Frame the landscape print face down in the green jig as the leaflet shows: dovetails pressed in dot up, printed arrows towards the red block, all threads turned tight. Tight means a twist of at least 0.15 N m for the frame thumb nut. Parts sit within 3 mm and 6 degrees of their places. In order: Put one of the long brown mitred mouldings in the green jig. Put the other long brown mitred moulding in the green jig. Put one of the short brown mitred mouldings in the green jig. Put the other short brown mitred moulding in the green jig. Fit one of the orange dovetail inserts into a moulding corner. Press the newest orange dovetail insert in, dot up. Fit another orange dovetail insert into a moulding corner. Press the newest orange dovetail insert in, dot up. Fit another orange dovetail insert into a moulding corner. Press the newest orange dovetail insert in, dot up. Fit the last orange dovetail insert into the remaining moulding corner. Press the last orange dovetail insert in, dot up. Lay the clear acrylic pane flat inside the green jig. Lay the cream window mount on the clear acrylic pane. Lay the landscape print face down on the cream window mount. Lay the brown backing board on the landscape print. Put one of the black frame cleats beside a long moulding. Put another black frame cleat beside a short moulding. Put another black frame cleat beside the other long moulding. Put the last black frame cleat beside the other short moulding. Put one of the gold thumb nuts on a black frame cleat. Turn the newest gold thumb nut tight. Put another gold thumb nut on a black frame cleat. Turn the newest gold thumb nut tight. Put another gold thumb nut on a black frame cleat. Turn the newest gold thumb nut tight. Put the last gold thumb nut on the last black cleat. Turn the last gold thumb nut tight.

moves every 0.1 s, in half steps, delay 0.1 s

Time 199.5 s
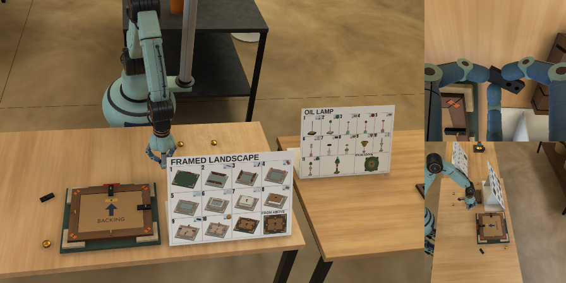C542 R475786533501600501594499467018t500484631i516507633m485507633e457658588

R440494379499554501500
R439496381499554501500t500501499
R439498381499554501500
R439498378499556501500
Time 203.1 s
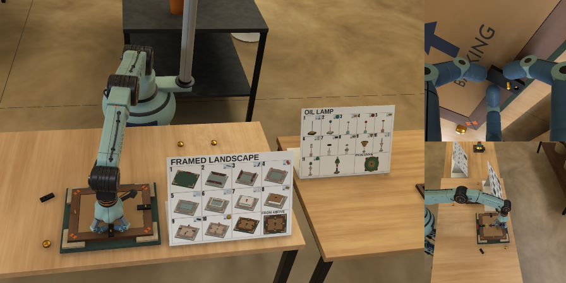C542 R441793465497600507517508402025t500480631i519508632m481508633e444712545

Rt500498501i500502500m500502500
hold
hold
R499480499500498500500m500501500
R496460501501494499500t500499500
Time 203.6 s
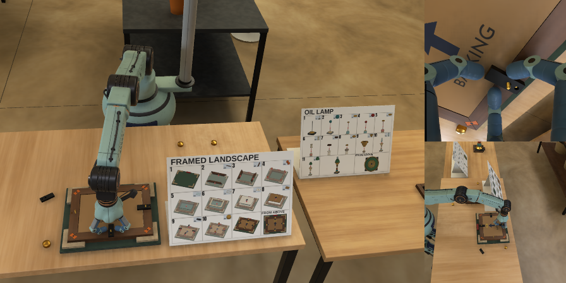C542 R441793465497600507517508402030t500477632i520511633m480511633e444712545

R479458510500482497500
R460468519500464497500
R437480531500444497500
R419490540499428496500
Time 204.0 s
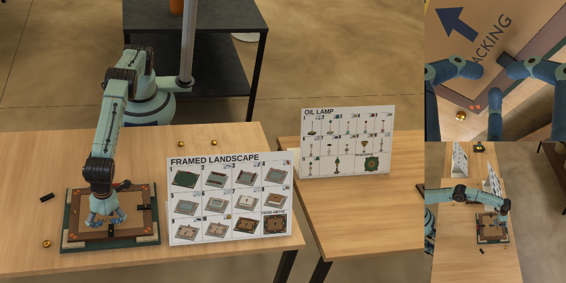C542 R437785467498600507532507405030t500477632i520511633m480511633e442705548

R410494546497420494500
R408494546499418496500
R408496546500416497500
R409500544500416497500
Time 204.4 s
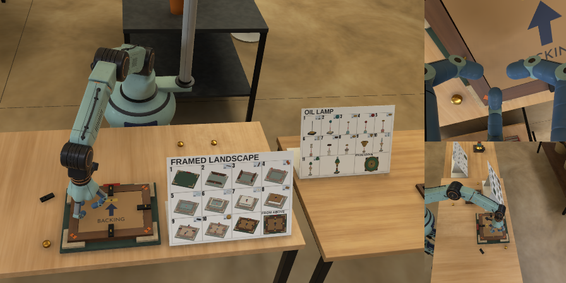C542 R418783476499600504579504438030t500477632i520511633m480511633e433692555

R410506546497416497500
R410512546497416497500
R408520546499416499500
R411524543500418500500
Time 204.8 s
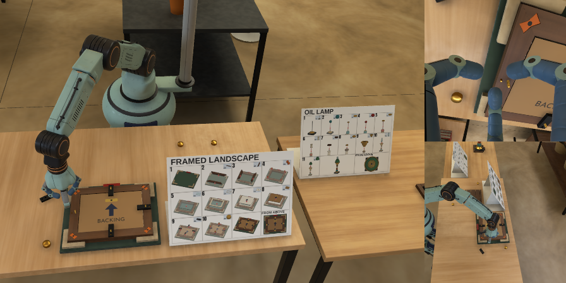C542 R398784486500600502600500497030t500477632i520511633m480511633e424686560

R419526540500422500500
R429528536497430500500
R450530526497452500500
R472528514499472501500
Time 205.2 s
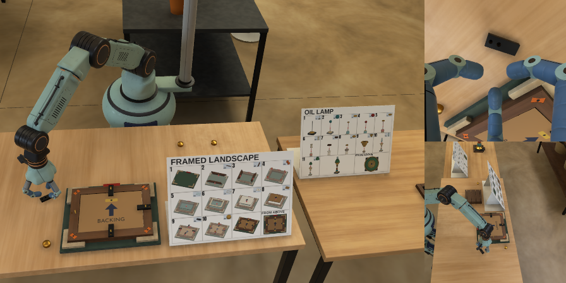C542 R380790495500600501585499553030t500477632i520511633m480511633e415686563

R489518506501488501500
hold
hold
R500500500
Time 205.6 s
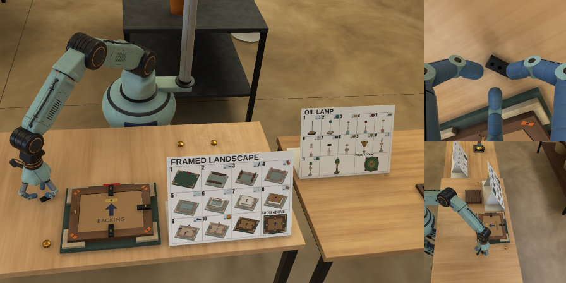C542 R376794497500600501578499563030t500477632i520511633m480511633e413687563

R500504500
R500516500
R500530497500498500500
R500532497
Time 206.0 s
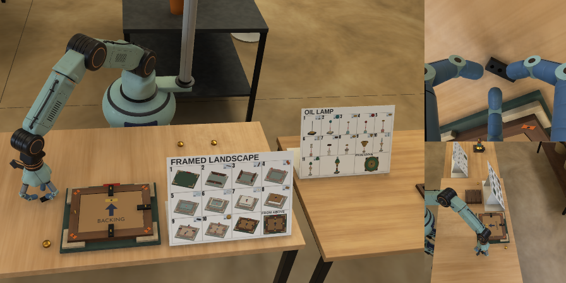C542 R376796497500600501578499563030t500477632i520511633m480511633e413688562

R500526500
R500514503
hold
R500500500
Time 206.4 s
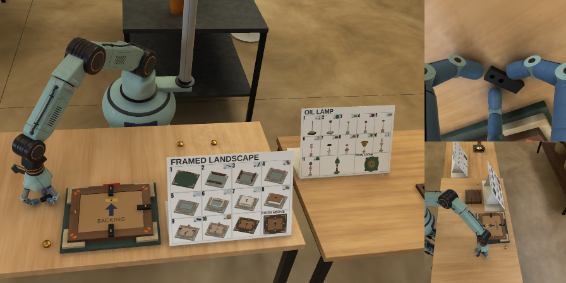C542 R376801498500600501577499564030t500477632i520511633m480511633e412691561

Rt500505501i496498500m504498500
hold
Rt500505500i496498500m504498500
Rt500504500i496498500m505497500
Rt500504500i496498500
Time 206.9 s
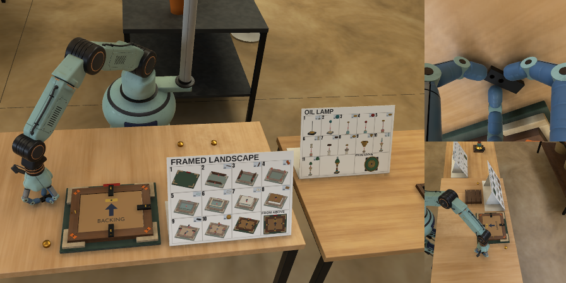C542 R376801497500600501577499564022t500481633i517509633m483510633e412691561

Rt500504500i499500500m501500500
Rt500500498i497498497m504498497
Rt500502497i493496495m507496495
Rt500503496i490495493m510495493
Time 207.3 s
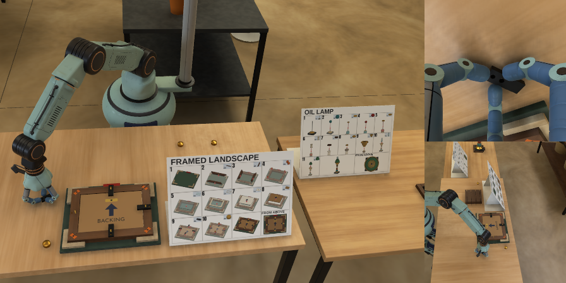C542 R376801497500600501577499564019t500484632i516508633m485508633e412691561

Ri491496494m509496494
Rt500503498
Ri490497494
Rt500503499m510497494
R500498500
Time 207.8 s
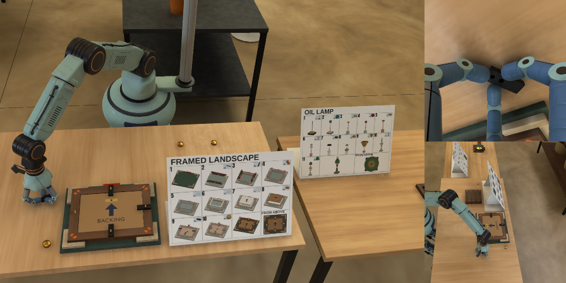C542 R376801497500600501577499564018t500484631i516507632m485507633e412691561

R501480499
R503462497500502500500
R516456490500508500500
R533462482500516500500i490498494m510498494
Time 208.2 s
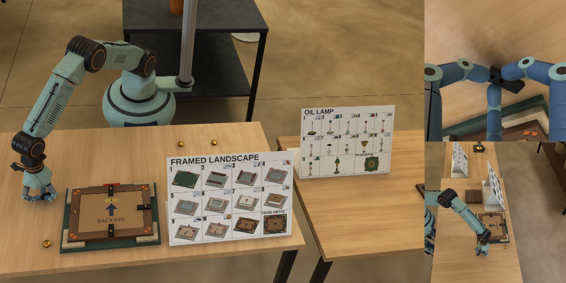C542 R376797497500600501578499563017t500484631i516507632m485507633e413689562

R557464467500526500500
R578466454500536500500
R590468446500544500500
R591472447500544500500t500502499i489498494
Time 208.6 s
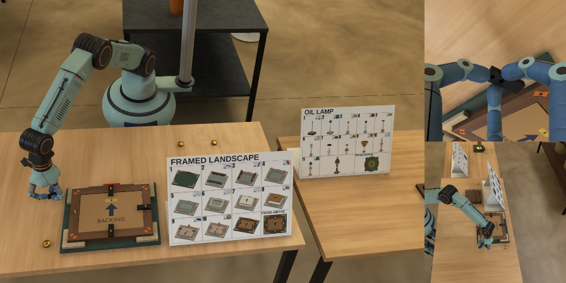C542 R388789490500600501588500547017t500485631i516508632m485508633e419686561

R577482453500536500500m511498494
R560494461500528497500
R536512476500518497500
R517522489500510500500
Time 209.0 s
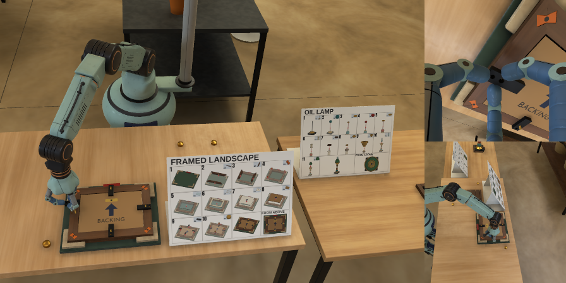C542 R405785480500600501598500521017t500485631i516508632m485508633e427690557

R507516496
Rm511498493
R500500500499500499500
hold
